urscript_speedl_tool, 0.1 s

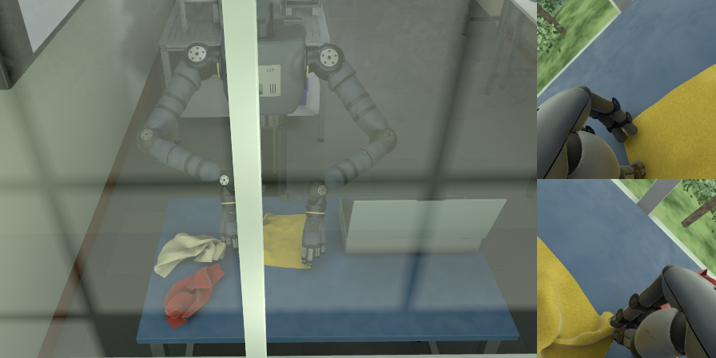R -117 1226 1259, 0 100 0, 11 0 -99, 0, tips 14 41 124, 23 48 125, 6 45 123, -10 43 56, -22 42 51. L 108 1257 1241, 0 100 -3, 13 3 99, 28, tips 15 -25 124, 23 -68 125, 6 -68 125, -10 -40 66, -21 -39 60. Base. Camera 1272, -1 60 80, 100 2 0

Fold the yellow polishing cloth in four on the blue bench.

speedl(in_tool([0.000, 0.000, 0.000, 0.00, 0.00, 0.00]), a=5) # right
rq_move(255) # right
set_thumb([0.000, 0.000, 0.000]) # right
set_index([0.000, 0.000, 0.000]) # right
set_middle([0.000, 0.000, 0.000]) # right
set_ring([0.000, 0.000, 0.000]) # right
set_little([0.000, 0.000, 0.000]) # right
speedl(in_tool([0.000, 0.000, 0.000, 0.00, 0.00, 0.00]), a=5) # left
rq_move(201) # left
set_thumb([0.000, -0.011, 0.000]) # left
set_index([0.000, 0.010, 0.000]) # left
set_middle([0.000, 0.012, 0.000]) # left
set_ring([0.000, 0.000, 0.000]) # left
set_little([0.000, 0.000, 0.000]) # left
set_base([0.000, 0.000, 0.00])
